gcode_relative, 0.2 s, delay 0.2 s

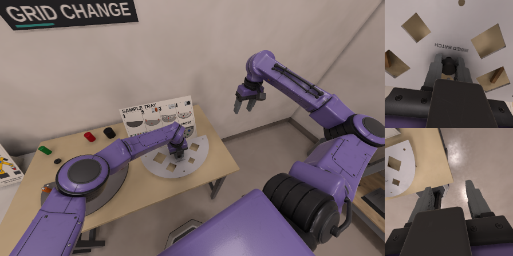R 426 -475 330, 0 0 -100, -24 -97 0, 58. L 477 -144 86, 0 0 -100, 13 99 0, 25. Base. Camera 120 -38 735, 58 -31 -75, -47 -88 0

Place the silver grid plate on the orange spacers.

T2 G91 G1 X0.0 Y0.0 Z0.0 A0.0 B0.0 C0.0 S15.5
